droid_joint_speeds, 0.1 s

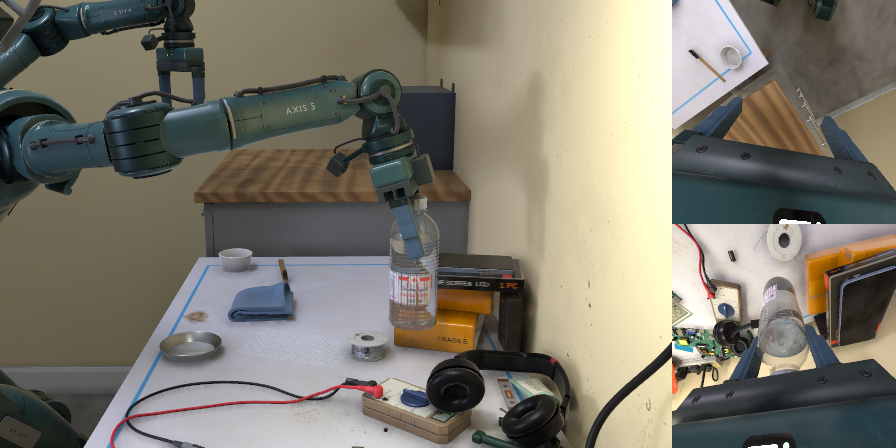R joints 1 98 5 64 84 -84 34, 359 -739 184, 15 -28 -95, 87 50 -1, 58. L joints 126 5 -104 63 -53 98 -124, 481 -1 317, 0 0 -100, 0 100 0, 110. Torso joints 277. Camera -402 -1336 456, 69 68 -25, 70 -71 -1

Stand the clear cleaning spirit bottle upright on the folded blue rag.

[-0.07, -1.17, 1.63, 0.71, -1.59, -1.20, 0.06, 0.52, -0.04, 0.07, -0.02, 0.17, -0.03, -0.11, 0.07, 0.00, 0.044]
